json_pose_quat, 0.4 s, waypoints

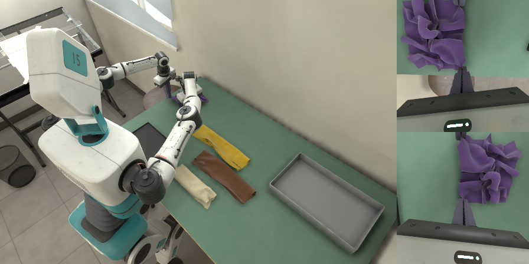R 613 40 25, 7 15 -99, 94 -34 2, 3. L 642 216 40, 3 6 -100, -100 6 -3, 2. Base. Camera -154 -631 1025, 50 41 -76, 56 -82 -7
{"right": {"position": [0.613, 0.040, 0.025], "rotation": [0.041, -0.816, -0.572, -0.074], "gripper": 0.003}, "left": {"position": [0.642, 0.216, 0.040], "rotation": [0.032, -0.684, 0.729, 0.010], "gripper": 0.002}, "base": [0.000, 0.000, 0.000]}

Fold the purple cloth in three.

{"right": {"position": [0.604, 0.037, 0.056], "rotation": [0.019, -0.805, -0.587, -0.083]}, "left": {"position": [0.642, 0.216, 0.060], "rotation": [0.045, -0.672, 0.739, -0.015], "gripper": 0.003}}
